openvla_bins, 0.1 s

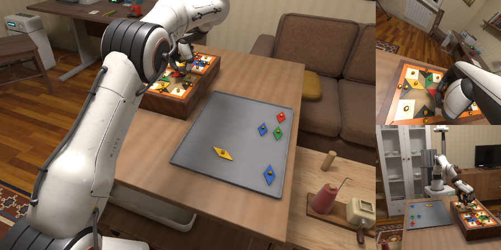R -34 -206 984, -2 78 62, -66 -48 58, 0, tips 24 52 155, 26 79 157, 9 62 99, -14 58 89, -31 56 80. Base. Camera 578, 3 -77 -63

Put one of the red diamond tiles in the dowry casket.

127 129 130 128 128 128 0 128 128 128 128 128 128 128 128 128 128 128 128 128 128 128 128 128 128
